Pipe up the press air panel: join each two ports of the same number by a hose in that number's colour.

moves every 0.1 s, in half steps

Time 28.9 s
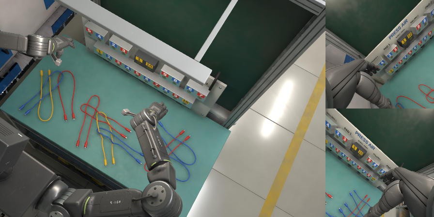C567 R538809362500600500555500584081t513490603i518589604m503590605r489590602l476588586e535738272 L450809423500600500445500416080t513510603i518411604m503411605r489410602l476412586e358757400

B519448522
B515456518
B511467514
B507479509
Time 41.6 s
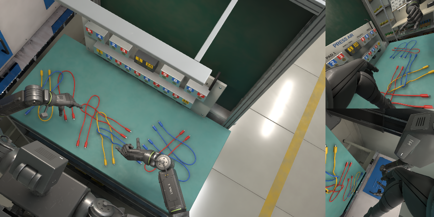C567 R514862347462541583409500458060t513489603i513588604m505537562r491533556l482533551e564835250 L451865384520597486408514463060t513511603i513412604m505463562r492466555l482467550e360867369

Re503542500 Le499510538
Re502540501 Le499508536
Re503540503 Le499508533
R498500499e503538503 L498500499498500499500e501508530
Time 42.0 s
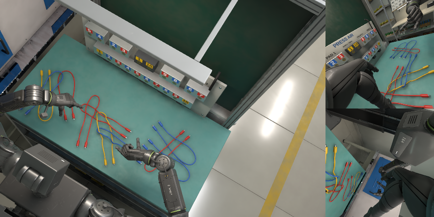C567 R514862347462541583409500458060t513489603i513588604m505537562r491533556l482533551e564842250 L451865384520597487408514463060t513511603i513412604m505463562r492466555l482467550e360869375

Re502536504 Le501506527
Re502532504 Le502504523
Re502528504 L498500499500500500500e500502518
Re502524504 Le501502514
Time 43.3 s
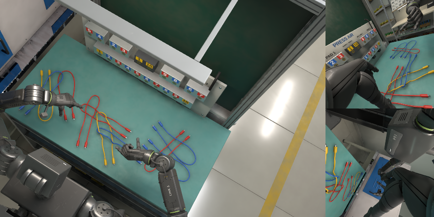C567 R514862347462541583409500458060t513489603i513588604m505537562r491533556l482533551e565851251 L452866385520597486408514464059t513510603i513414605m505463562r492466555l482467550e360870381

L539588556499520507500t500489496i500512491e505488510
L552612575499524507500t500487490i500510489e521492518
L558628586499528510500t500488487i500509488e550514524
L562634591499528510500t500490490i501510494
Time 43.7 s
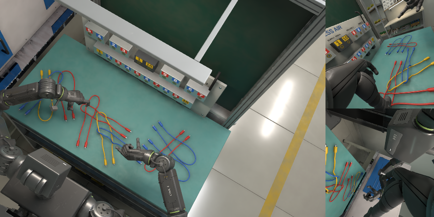C567 R514862347462541583409500458060t513489603i513588604m505537562r491533556l482533551e565852251 L460883396513597482403509476035t513494596i513429595m505463562r492466555l482467550e363869384

L563632593499528510500t500489495i501510497
L563626593501526508500t501489498
L560616593501524508500t501494499i501505500
L557604590502522507500i500504500e611510523
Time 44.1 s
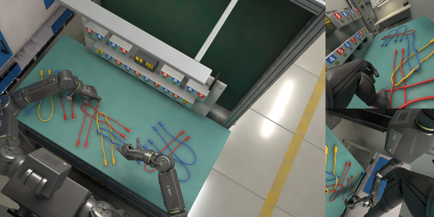C567 R514862347462541583409500458060t513489603i513588604m505537562r491533556l482533551e565852251 L470905412504598479400503492019t514482591i514439592m505463562r492466555l482467550e381877388

L548584580502516504500i500503500e603498521
L538562563503512503500e586492515
L522536539503506503500t500497500e557496506
R497498497 Lt500496499i501506498m500500499e530498505
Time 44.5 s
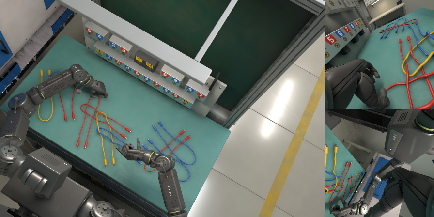C567 R515862347462541583409500458060t513489603i513588604m505537562r491533556l482533551e565852250 L477917424500598478400500501017t514482591i514442592m505463562r492466555l482467550e396876390

L502504504t500498500i500501500m500501500
R497498497 Lt500496499i501504499m500500499
Lt500500501i500497501m500500501
hold
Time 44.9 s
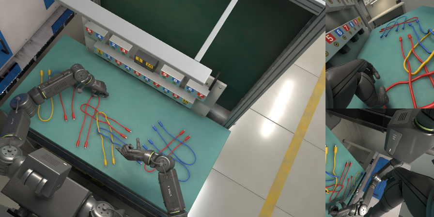C567 R514862347462541583409500458060t513489603i513588604m505537562r491533556l482533551e565852250 L478918425500598479400500501011t514478590i515445591m505464562r492466555l482467550e397876391

Lt500501500
L496508492
L497528479
L495542475
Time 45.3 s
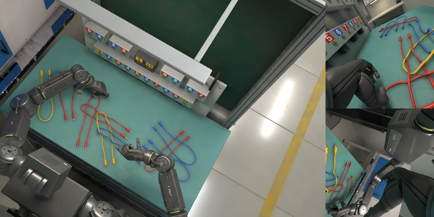C567 R514862347462541583409500458060t513489603i513588604m505537562r491533556l482533551e565852250 L478919424500598479400500501013t514479590i515442592m505463563r492466555l482467550e396877390

L497548479
L496538489
hold
hold
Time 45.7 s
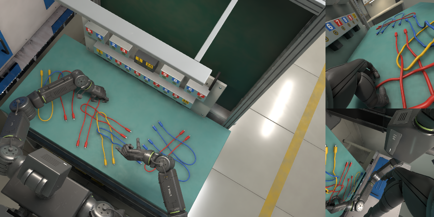C567 R514862347462541583409500458060t513489603i513588604m505537562r491533556l482533551e565852250 L477926421500598479400500501013t514479590i515442592m505463563r492466555l482467550e395880388

hold
hold
Lt500495500i500505500
hold
Li500505500
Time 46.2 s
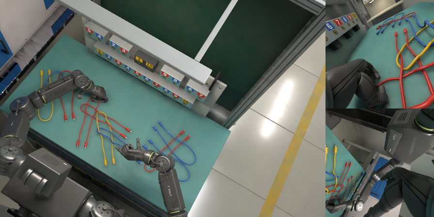C567 R514862347462541583409500458060t513489603i513588604m505537562r491533556l482533551e565852250 L477926421500598479400500501007t514475590i515446592m505463563r492466555l482467550e395880388

Li501505500
Li501505500
Lt501499500i501505500
Lt500498500i500505500
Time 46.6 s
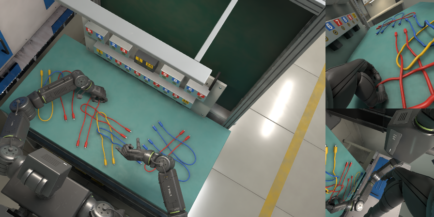C567 R514862347462541583409500458060t513489603i513588604m505537562r491533556l482533551e565852250 L477926421500598479400500501003t515473590i516452592m505463563r492466555l482467550e395880388

Lt500497500i500505500
Lt500497500i500505499
Lt500496500i501504499
Lt500496500i501505499
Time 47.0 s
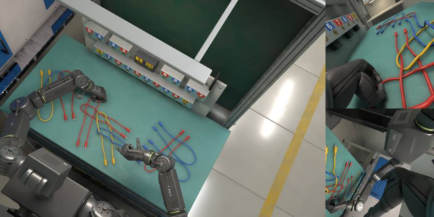C567 R514862347462541583409500458060t513489603i513588604m505537562r491533556l482533551e565852250 L477926421500598479400500501000t514470591i516455592m505464563r492466555l482467550e395880388

Lt500496500
Lt500495500i501505498
L498500499t500496498m500500499
Lt501492495i501508494m500500497r500500498l500500498
Lt501491495i501509493l501500498
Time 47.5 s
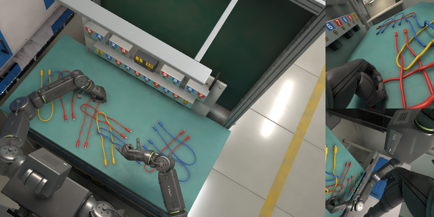C567 R514862347462541583409500458060t513489603i513588604m505537562r491533556l482533551e565852250 L477926421500598479400500501000t515470591i517456593m505463562r492466555l482467550e395880388

Lm500500497r500500497
Li499509494m500500497l501499498
Lr500500498
Lm500500497r500500498l500500498
Lr500500498l500500498
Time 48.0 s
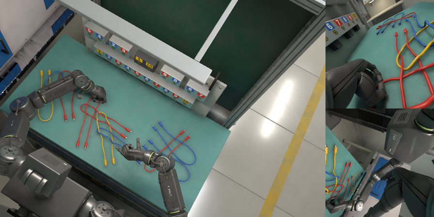C567 R514862347462541583409500458060t513489603i513588604m505537562r491533556l482533551e565852250 L477926421500598479400500501000t515469591i518456593m505463557r492466551l482466546e395880388

Lm500500497r500500498
Lr500500498l500500498
Lm500500498r500500498
L498488499m500499498r500499498l500499498
L498468496
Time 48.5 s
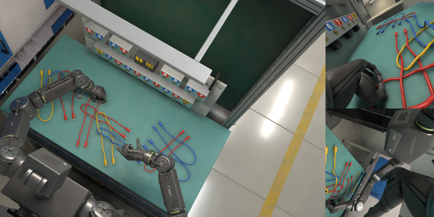C567 R514862347462541583409500458060t513489603i513588604m505537562r491533556l482533551e565852250 L477925421500598479400500501000t515469591i518456593m505463553r492466548l482466543e395880388

L498440487501502496500
L496416471501504490500i500509494r500499499
L494396451500504482500
L492382435499506476500t501489494i501511492e442480501
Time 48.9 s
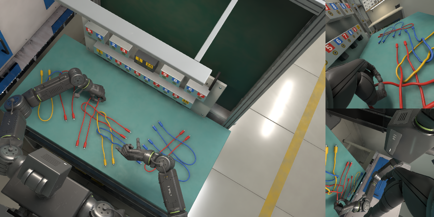C567 R514862347462541583409500458060t513489603i513588604m505537562r491533556l482533551e565852250 L477911416506598480400506503000t515469591i516456593m505462553r492465547l482465543e390878389

L492374428499508473500t501488493i502512491r499499499
L498370425499508470500t502486492i503514490
L505370426499508470500t502485491i503515489
L514368428497510469500t502484490i504516487
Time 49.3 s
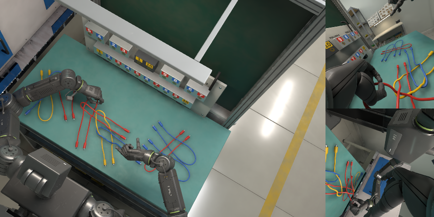C567 R514862347462541583409500458060t513489603i513588604m505537562r491533556l482533551e565852250 L478889404521596480403523507000t515469591i516456593m505462553r491464547l482465543e381874389

L522368430499510467500
L530370434499510467500
L537372434500510466500
L538372436500510466500
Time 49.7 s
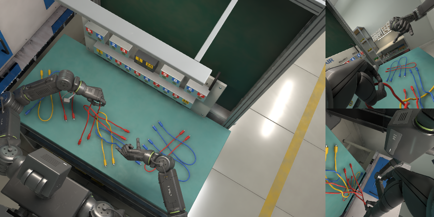C567 R514862347462541583409500458060t513489603i513588604m505537562r491533556l482533551e565852250 L484867393538590479410541513000t515469591i516456593m505462553r491464547l482465543e382872390

L543372437500510466500e543480518
L543372437500510466500
L543372437498510465500
L542374438498510465500
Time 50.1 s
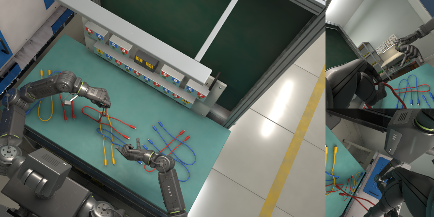C567 R514862347462541583409500458060t513489603i513588604m505537562r491533556l482533551e565852250 L492844382554581476420558518000t515469591i516456593m505462553r491464547l482465543e390868394

L539380441499508467500
L535392446499508470500
L530410455499506476500
L522430464501506480500
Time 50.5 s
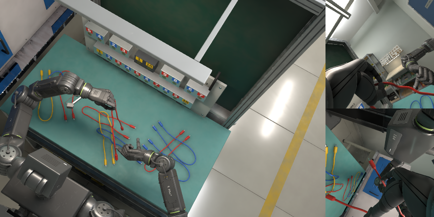C567 R514862347462541583409500458060t513489603i513588604m505537562r491533556l482533551e565852250 L499826373565571473432570521000t515469591i516456593m505462553r491464547l482465543e401864396

L514454478500504487500
L505476488499502492500
hold
hold
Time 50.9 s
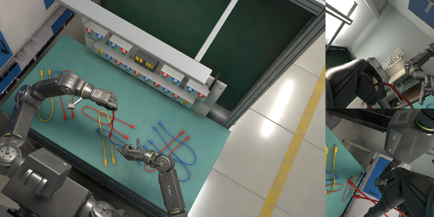C567 R514862347462541583409500458060t513489603i513588604m505537562r491533556l482533551e565852250 L500822371568568472435573522000t515469591i516456593m505462553r491464547l482465543e405862396

hold
hold
hold
hold
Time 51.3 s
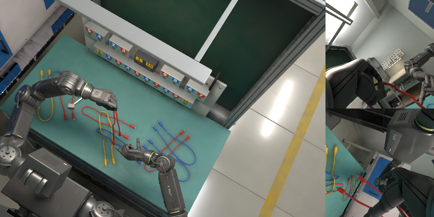C567 R514862347462541583409500458060t513489603i513588604m505537562r491533556l482533551e565852250 L500822371568568472435573521000t515469591i516456593m505462553r491464547l482465543e405862396

L497500500
hold
hold
hold
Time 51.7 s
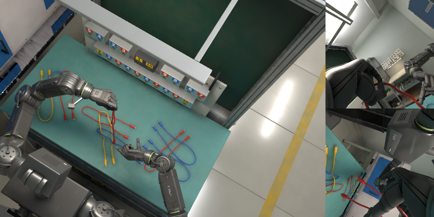C567 R514862347462541583409500458060t513489603i513588604m505537562r491533556l482533551e565852250 L500822371568568472435573521000t515469591i516456593m505462553r491464547l482465543e405862396

hold
hold
hold
hold
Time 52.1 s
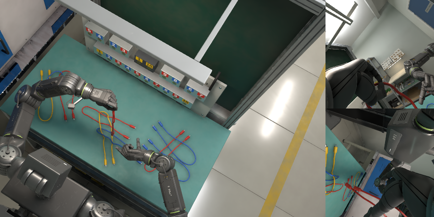C567 R514862347462541583409500458060t513489603i513588604m505537562r491533556l482533551e565852250 L500822371568568472435573521000t515469591i516456593m505462553r491464547l482465543e405862396

hold
hold
hold
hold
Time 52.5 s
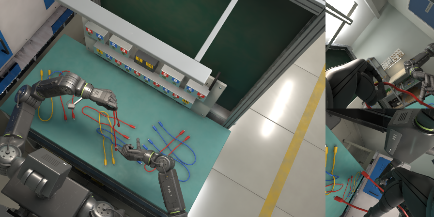C567 R514862347462541583409500458060t513489603i513588604m505537562r491533556l482533551e565852250 L500822371568568472435573521000t515469591i516456593m505462553r491464547l482465543e405862396

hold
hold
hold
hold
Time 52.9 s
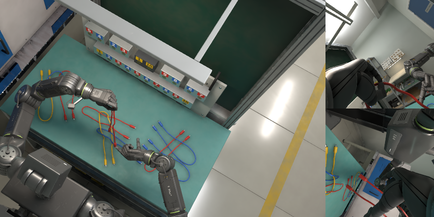C567 R514862347462541583409500458060t513489603i513588604m505537562r491533556l482533551e565852250 L500822371568568472435573521000t515469591i516456593m505462553r491464547l482465543e405862396

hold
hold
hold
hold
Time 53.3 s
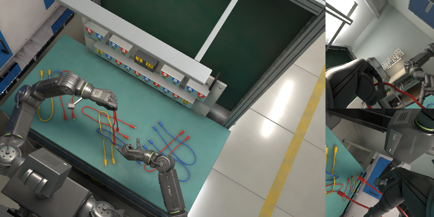C567 R514862347462541583409500458060t513489603i513588604m505537562r491533556l482533551e565852250 L500822371568568472435573521000t515469591i516456593m505462553r491464547l482465543e405862396

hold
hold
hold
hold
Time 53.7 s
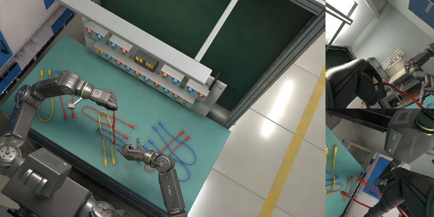C567 R514862347462541583409500458060t513489603i513588604m505537562r491533556l482533551e565852250 L500822371568568472435573521000t515469591i516456593m505462553r491464547l482465543e405862396

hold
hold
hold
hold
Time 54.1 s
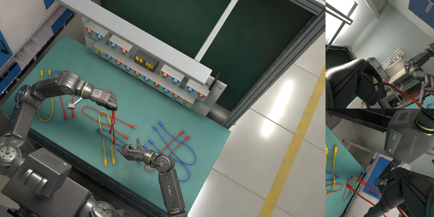C567 R514862347462541583409500458060t513489603i513588604m505537562r491533556l482533551e565852250 L500822371568568472435573521000t515469591i516456593m505462553r491464547l482465543e405862396

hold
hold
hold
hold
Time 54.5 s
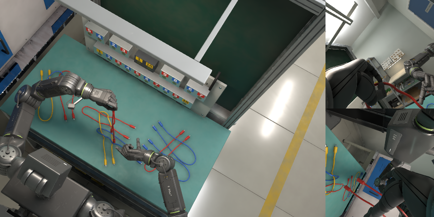C567 R514862347462541583409500458060t513489603i513588604m505537562r491533556l482533551e565852250 L500822371568568472435573521000t515469591i516456593m505462553r491464547l482465543e405862396

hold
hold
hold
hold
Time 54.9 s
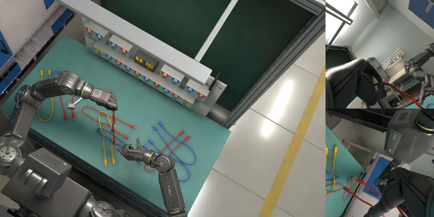C567 R514862347462541583409500458060t513489603i513588604m505537562r491533556l482533551e565852250 L500822371568568472435573521000t515469591i516456593m505462553r491464547l482465543e405862396

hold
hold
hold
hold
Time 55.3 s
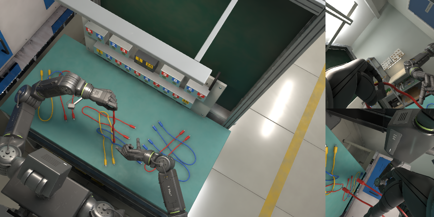C567 R514862347462541583409500458060t513489603i513588604m505537562r491533556l482533551e565852250 L500822371568568472435573521000t515469591i516456593m505462553r491464547l482465543e405862396

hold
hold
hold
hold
